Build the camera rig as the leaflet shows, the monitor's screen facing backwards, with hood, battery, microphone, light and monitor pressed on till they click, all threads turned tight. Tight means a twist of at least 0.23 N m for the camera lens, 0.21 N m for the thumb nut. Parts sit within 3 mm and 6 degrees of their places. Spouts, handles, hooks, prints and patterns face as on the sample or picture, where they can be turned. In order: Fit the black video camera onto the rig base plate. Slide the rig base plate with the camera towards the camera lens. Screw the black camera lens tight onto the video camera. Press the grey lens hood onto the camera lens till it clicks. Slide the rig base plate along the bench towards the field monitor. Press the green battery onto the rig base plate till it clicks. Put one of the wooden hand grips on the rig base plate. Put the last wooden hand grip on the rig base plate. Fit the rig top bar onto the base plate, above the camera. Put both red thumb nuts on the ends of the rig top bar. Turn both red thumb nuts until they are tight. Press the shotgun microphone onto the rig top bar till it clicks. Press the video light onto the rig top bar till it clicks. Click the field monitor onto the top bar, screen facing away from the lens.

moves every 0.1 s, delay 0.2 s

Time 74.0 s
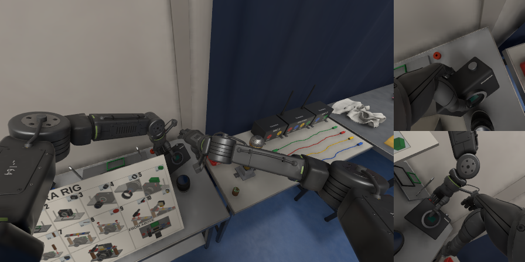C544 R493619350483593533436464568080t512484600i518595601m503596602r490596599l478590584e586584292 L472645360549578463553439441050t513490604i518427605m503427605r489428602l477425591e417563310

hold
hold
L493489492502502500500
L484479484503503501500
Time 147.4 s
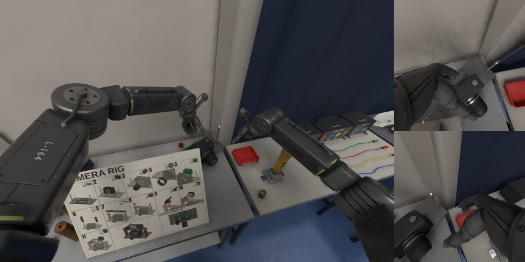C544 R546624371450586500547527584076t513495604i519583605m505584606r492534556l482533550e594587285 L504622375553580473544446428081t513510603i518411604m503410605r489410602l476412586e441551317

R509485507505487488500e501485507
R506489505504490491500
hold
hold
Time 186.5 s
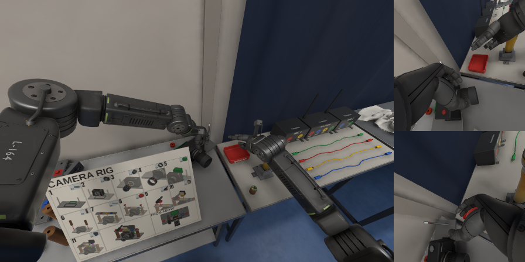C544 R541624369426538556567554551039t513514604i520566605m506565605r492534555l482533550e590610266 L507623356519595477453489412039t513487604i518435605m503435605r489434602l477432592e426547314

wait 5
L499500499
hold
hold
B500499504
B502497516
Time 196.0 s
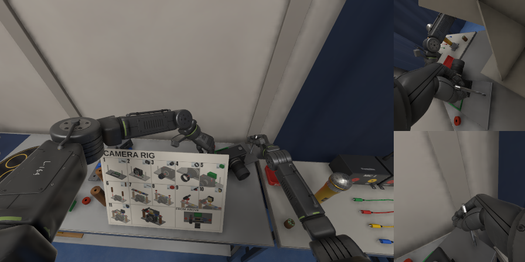C544 R564641382440555559568496573000t512535605i520542605m505541605r491535551l482534546e582617263 L510634354505599513406500534004t513469605i518447606m504457606r489457602l477455592e431570314

Lt500494498i500506499m500503499
Lt501487495i499510498m500505498r500503500l500503500
Lt501490495i499507497
Lt501490496i499507498m500504499r500503500l500503499
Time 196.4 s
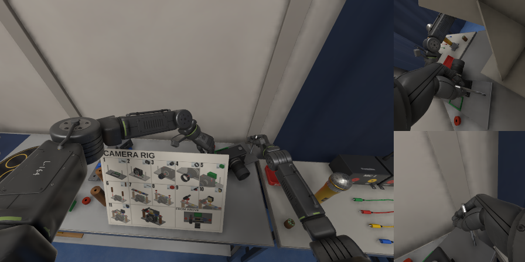C544 R564641381441555559568496573000t512535605i520542605m505541605r491535551l482534546e582617263 L510634354505599513406500534000t513465605i518449606m503459605r489458602l477456592e431570314

hold
Lt501488495i500509497m501504498l500501500
Lt501490497i500507498m501502499
hold
R499499499 Lt501487495i499508497m500503498
Lt501485494i499509497m500504498
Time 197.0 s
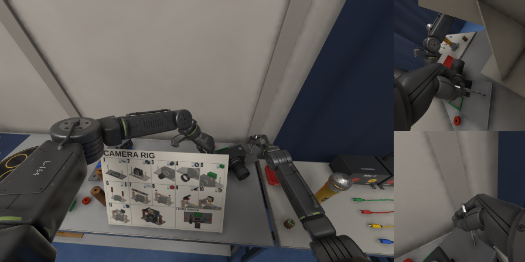C544 R564641381441555559568496573000t512535605i520542605m505541605r491535551l482534546e582617263 L510634354505599513406500534000t513464604i518450606m504461605r489461602l477460592e431570314

Lt501484493i499510497
Lt501484493i499511496m500504498
Lr500501500
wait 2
R499499493500499500500 L498499501501499500500
R498499486500498500500 L495499504t501483493i499511496m501504498
R496499476500496500500 L490499508501498500500t501482491i499513495
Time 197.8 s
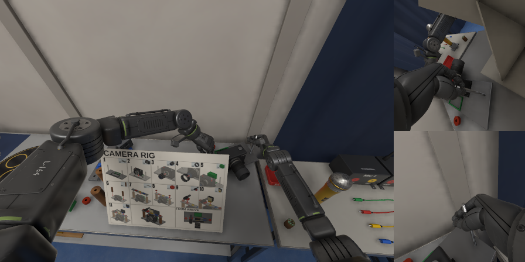C544 R564641381440555559568496573000t512535605i520542605m505541605r491535551l482534546e582617263 L510634354505599513406500534000t513463604i518450606m503462605r489462603l477460592e431570314

R493498469501495500500i500497499m500496499 L486499512500497500500t501481491i499516494m501505497
R489499465501494500500e517503472 L482499514t501482491i498519493
R484499464501493500500e515503473 L480499515501496500500t500484492i497518493
R479499467501492500500i497492498e513501478 L478499516501496500500
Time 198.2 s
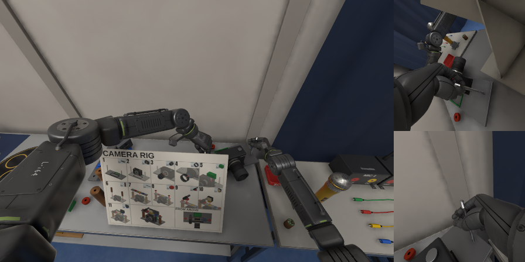C544 R563641373438555556565496576000t513536605i522546607m505541605r491535551l482534546e586618256 L506634356504599512405500532000t514460603i520447607m505463604r489462602l477460592e429570313

R475499472501492500500 L476499517501495500500
R472500477500492500500 L473499517501495500500t500486493i498523491
R470499481500492500500 L472500514500495500500t501485492i499522492
R468499485501492499500 L475499509i500514495m499501499r500498500
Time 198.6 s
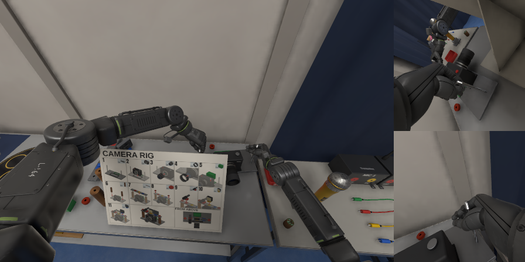C544 R557641364433554551558496581000t513535605i521544606m505541605r491535550l482534546e589618249 L499635362504599513404500528000t515456601i517450606m505464603r489462602l477460592e426571313

R470499488501494500500 L479499506500497500500m499500499r500496500l500497500
R477499493 L485499503
R483499497501498500500 Ll500497500
hold
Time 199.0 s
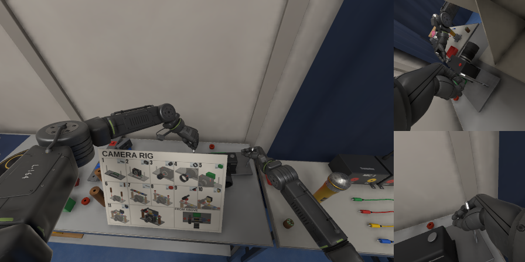C544 R551641361430555545552497585000t513535605i520544606m505541605r491535550l482534546e591618248 L493634365503599513403500524000t514454601i518450606m504464602r489459602l477458592e423571312

hold
L498499499t501496498i499510497m500498501
Lt499505501i499505498m500496502
R494499499 Lt499507502i499503499m500495502
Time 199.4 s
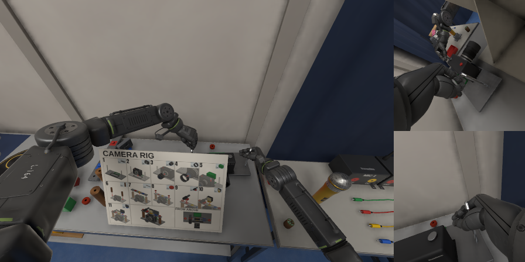C544 R550641361429555545551496586000t513535605i520543606m505541605r491535549l482534546e591618248 L493635365503599513403500524000t514454601i519450606m504464602r489458603l477456592e424571312

Lm500496502
Rr500500501
hold
hold
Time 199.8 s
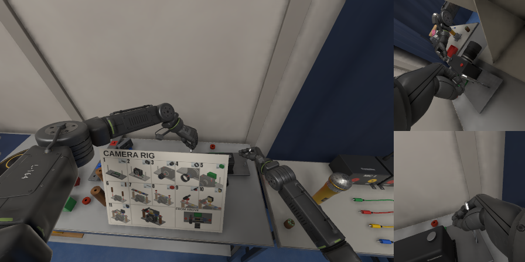C544 R550641361429555545551496586000t513535605i520543606m505541605r491535550l482534546e591618248 L493635365503599513403500524000t514459602i518450606m504461604r489458603l477456592e424571312

hold
hold
hold
hold
hold
hold
Li500503499
hold
Lt499501501i500504499
hold
hold
hold
hold
hold
hold
hold
Lt499502500i500503499
hold
hold
hold
Lt499501501i499503499
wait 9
Lt499502500
hold
hold
hold
Lt499501501
hold
hold
hold
hold
hold
